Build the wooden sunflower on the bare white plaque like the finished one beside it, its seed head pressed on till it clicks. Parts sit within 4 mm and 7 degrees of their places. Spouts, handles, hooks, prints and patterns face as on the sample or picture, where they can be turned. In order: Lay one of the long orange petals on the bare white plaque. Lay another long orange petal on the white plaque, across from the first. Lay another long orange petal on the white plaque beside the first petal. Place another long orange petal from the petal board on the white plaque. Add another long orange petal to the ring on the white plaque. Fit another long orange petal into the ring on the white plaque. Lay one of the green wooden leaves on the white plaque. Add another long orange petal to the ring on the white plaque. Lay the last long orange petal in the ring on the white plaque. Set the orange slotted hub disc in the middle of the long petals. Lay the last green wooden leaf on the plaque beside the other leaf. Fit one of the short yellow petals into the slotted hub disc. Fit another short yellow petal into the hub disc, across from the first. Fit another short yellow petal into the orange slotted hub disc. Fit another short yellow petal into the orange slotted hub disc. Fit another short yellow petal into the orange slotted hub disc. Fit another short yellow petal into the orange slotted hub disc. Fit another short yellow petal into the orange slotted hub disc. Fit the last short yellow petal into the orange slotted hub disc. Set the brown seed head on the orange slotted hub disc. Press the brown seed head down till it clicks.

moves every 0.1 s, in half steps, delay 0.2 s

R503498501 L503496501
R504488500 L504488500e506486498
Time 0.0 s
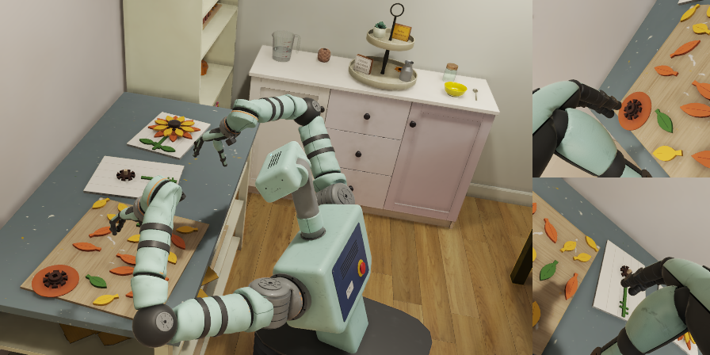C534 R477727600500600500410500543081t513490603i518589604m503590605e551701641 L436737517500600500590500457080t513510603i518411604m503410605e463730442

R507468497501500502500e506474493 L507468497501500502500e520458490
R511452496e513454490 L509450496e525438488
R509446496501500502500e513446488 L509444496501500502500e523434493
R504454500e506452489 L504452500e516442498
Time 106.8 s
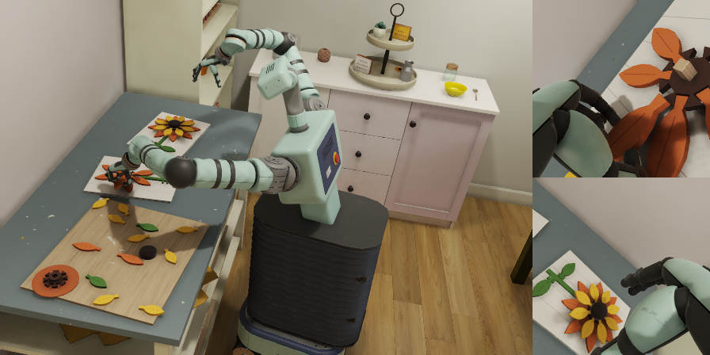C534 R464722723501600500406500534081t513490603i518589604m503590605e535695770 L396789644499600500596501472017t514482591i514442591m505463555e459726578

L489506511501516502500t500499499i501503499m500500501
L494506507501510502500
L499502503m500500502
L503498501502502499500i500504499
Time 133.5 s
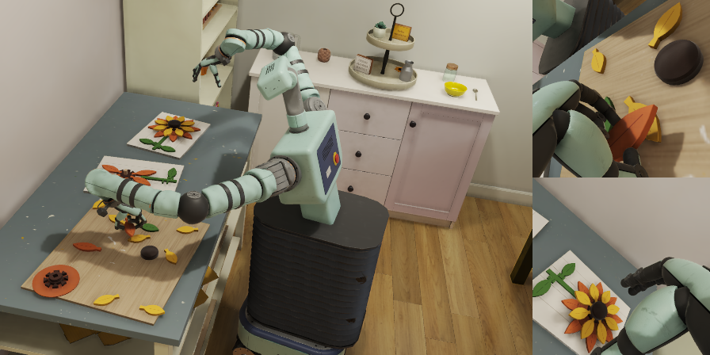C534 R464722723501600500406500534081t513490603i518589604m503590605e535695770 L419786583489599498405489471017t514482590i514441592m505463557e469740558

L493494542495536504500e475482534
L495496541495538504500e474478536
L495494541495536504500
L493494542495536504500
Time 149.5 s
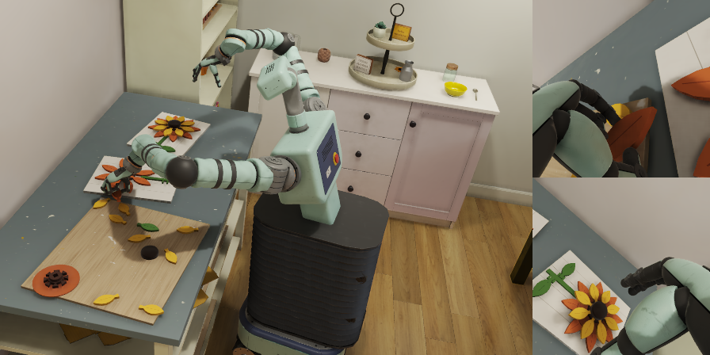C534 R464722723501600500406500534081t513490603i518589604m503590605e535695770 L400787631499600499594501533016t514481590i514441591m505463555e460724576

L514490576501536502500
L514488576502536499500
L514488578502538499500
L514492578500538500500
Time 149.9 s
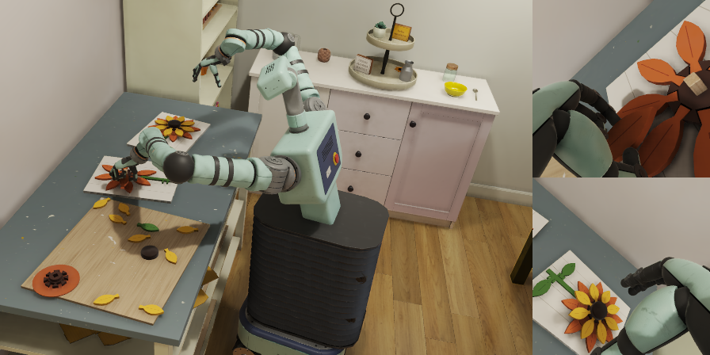C534 R464722723501600500406500534081t513490603i518589604m503590605e535695770 L403785651499600500600501501016t514481590i514441591m505463555e457724583

L516496578500538500500
L516498578503538501500t501497500i501505499m500499499
L513496575503536501500
L513498564500532500500
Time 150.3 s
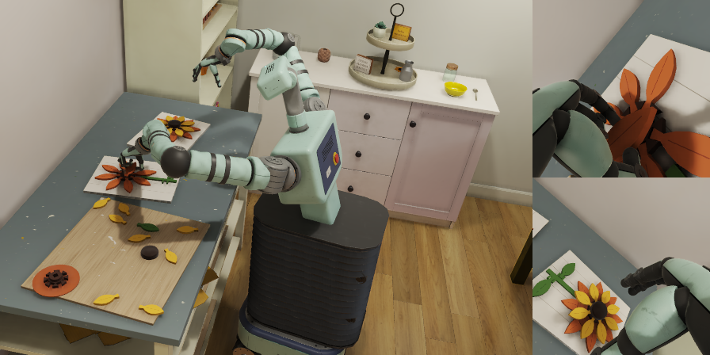C534 R464722723501600500406500534081t513490603i518589604m503590605e535695770 L406785668499600500596501473017t514481591i514441592m505462554e454725591

L510502552500526500500
L508514536503518501500
L506526521503510501500
L504524509500504500500
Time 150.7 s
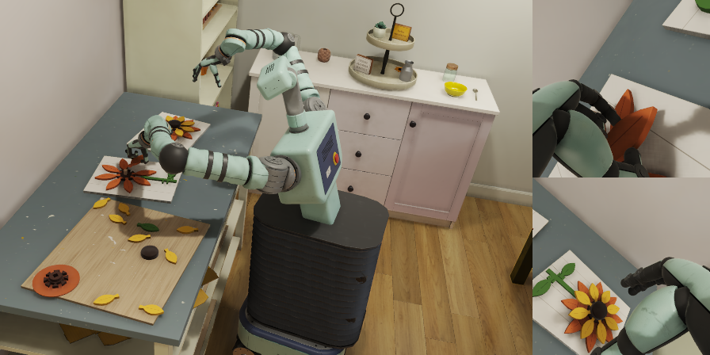C534 R464722723501600500406500534081t513490603i518589604m503590605e535695770 L407788679499600501590501456017t514482591i514441592m505462554e452728598

L503514501
hold
L502498499
hold
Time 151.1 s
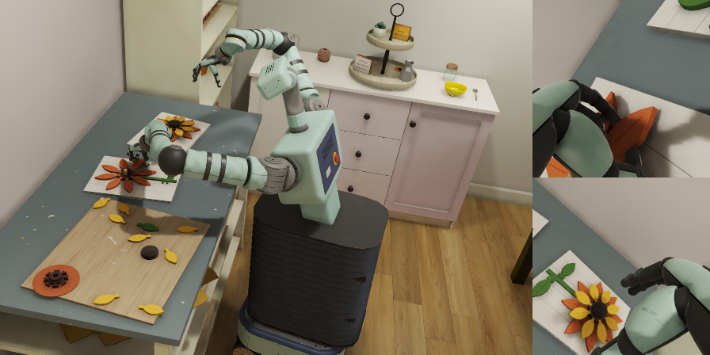C534 R464722723501600500406500534081t513490603i518589604m503590605e535695770 L408791679499600500590501455017t514482591i514441592m505462554e451730599

hold
L501498497
L500500496500498500500
L501502497
L500502500
L498502501499500498500
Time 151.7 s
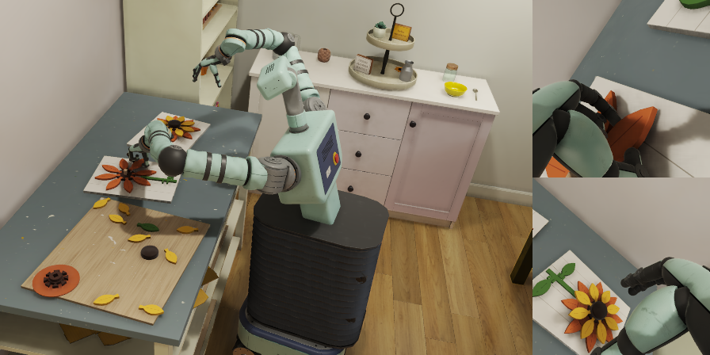C534 R464722723501600500406500534081t513490603i518589604m503590605e535695770 L407792679499600500590501456017t514482591i514441592m505462554e451731599

L496502501499500496500
L498502501499500496500
L502502499498500494500
L504502499498500494500
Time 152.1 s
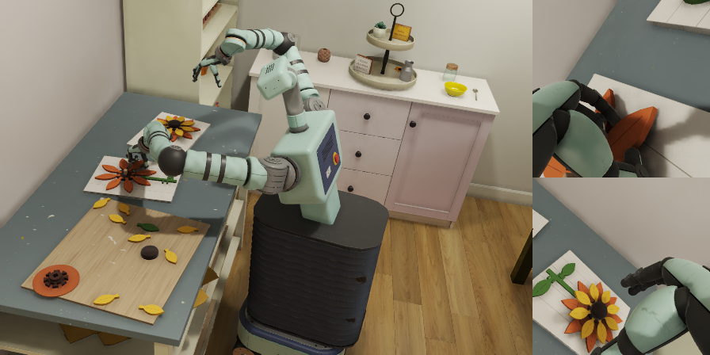C534 R464722723501600500406500534081t513490603i518589604m503590605e535695770 L406793679501600500590499456017t515482591i514441592m505462554e451731600

L504500500499500496500
hold
L502498499499500498500
hold
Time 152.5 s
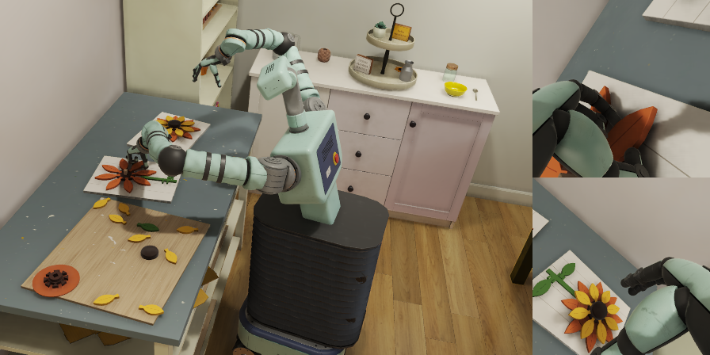C534 R464722723501600500406500534081t513490603i518589604m503590605e535695770 L407794679505600498590495456017t515482591i514441592m505462554e451731601

hold
Lt500498499i500503499
L501496497t500499500i500501500
Lt500501500i500499500
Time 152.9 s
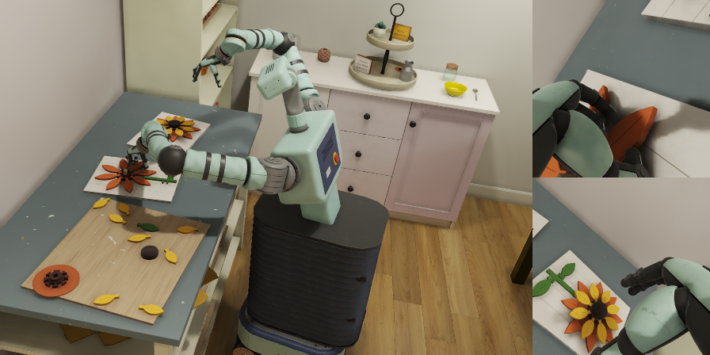C534 R464722723501600500406500534081t513490603i518589604m503590605e535695770 L407794679505600498590494456017t515482591i514441592m505462554e451732601

Lt500502500i500499500
Lt500502500i500498500
Lt500503500i500498500
Lt500504500i500497500
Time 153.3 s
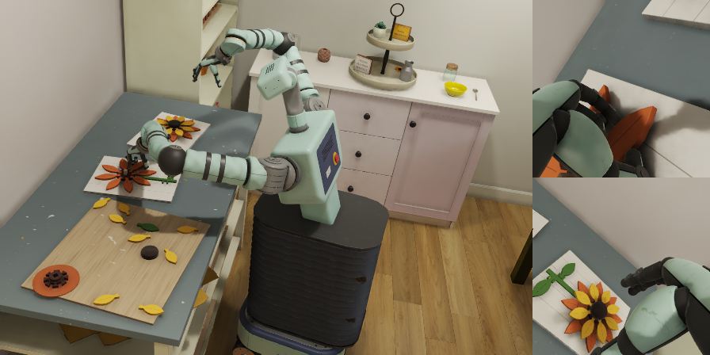C534 R464722723501600500406500534081t513490603i518589604m503590605e535695770 L407794679505600498590494456020t514484591i514439592m505462554e451732601

Lt500502500
hold
hold
L504480499
L504464499
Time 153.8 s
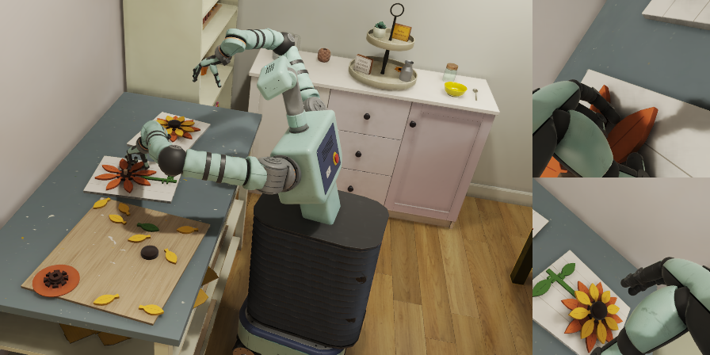C534 R464722723501600500406500534081t513490603i518589604m503590605e535695770 L407794679505600498590494456024t515487591i514437592m505462554e451732601

L502460499t499500500m500501503
L502464499t499499499m500501506
L502476499i499499499m500501506
Lm500500505
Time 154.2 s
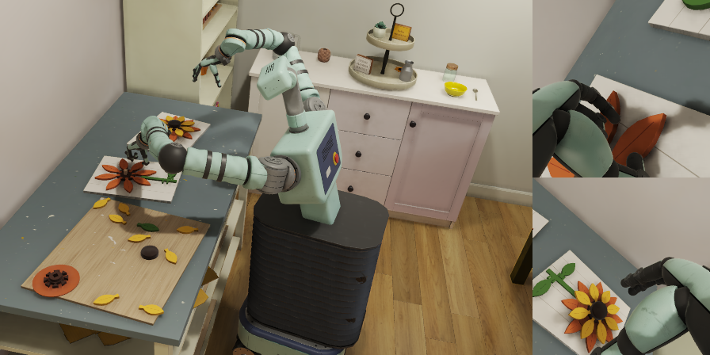C534 R464722723501600500406500534081t513490603i518589604m503590605e535695770 L407786679505600498590494456024t514486591i514436592m505463557e452728600

hold
hold
hold
Lt500501503i500498505m500500504
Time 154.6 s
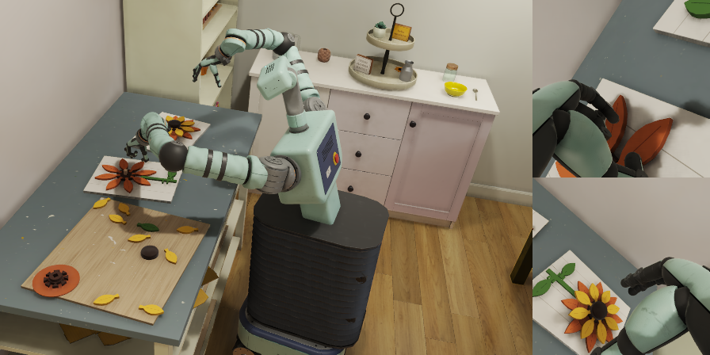C534 R464722723501600500406500534081t513490603i518589604m503590605e535695770 L407786679505600498590494456024t514486590i513435591m505463562e452727600

Lt501508510i500490511m499499517
Lt500517513i502481512m498482535
Lt500522509i503480507m498454537
Li505488502m499455524
Lt499508500i503495500m500466507
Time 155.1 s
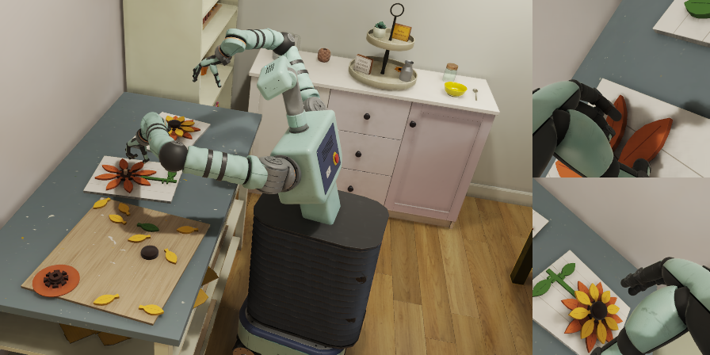C534 R464722723501600500406500534081t513490603i518589604m503590605e535695770 L407786679505600498590494456058t514502604i515415604m503446598e452727600

Lt499503499m500484500
hold
L501494497t500497501i500502501m500503500
L500488485500498500500t500491501i500507501m500511500
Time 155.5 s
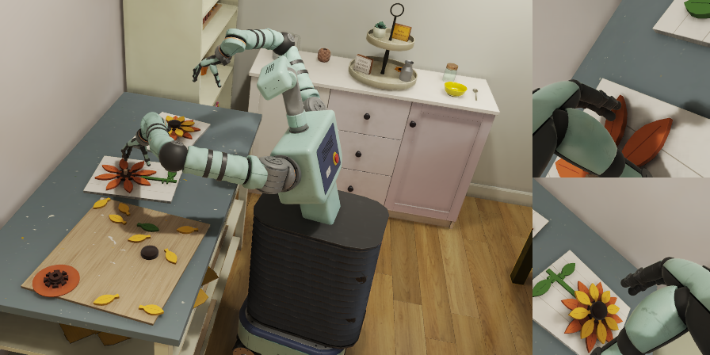C534 R464722723501600500406500534081t513490603i518589604m503590605e535695770 L407786679505600498590494456080t513510603i517412604m503411605e452727600

L498482468500494500500t500486501i500512501m500512500
L493478445501488502500t500487500i500512500m500512500
L487478425501484502500t500490500i500510500m500512500
L485486409501482502500t500495500i500510500m500505500
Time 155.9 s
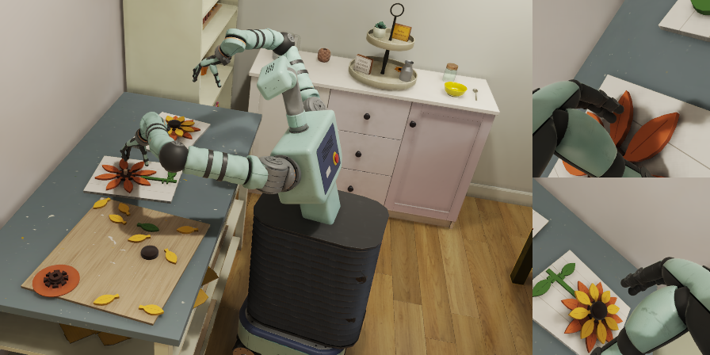C534 R464722723501600500406500534081t513490603i518589604m503590605e535695770 L406783674505600498591494459064t513499605i517422606m503423605e453726595

L483494399499480503500t500494500i500504500m500505500
L482498397499478503500t500495500i500503500m500503500
L482500397500478504500t500497500m500502500
L482502397500478504500t500493499i500505499m500503499
